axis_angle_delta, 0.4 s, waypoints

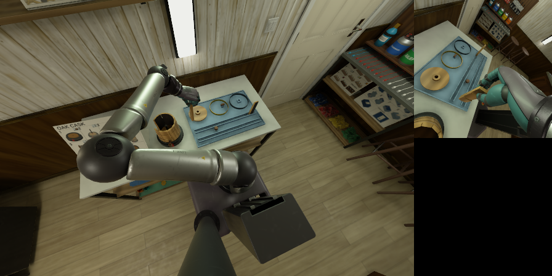R 473 47 345, 0 2 -100, -3 -100 -2, 7, tips 15 35 125, 24 56 126, 6 58 125, -10 42 57, -22 42 51. Base. Camera 0 135 919, 41 -15 -90, -35 -94 0

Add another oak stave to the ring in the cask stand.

position: 1.1 4.8 -0.1; rotation: 0.08 -0.02 1.00 4.6; gripper: 0.0; thumb: 0.3 1.2 -0.3; index: -0.1 -0.6 -0.2; middle: -0.1 -0.3 -0.1; ring: 0.0 0.1 0.0; little: 0.0 0.0 0.0
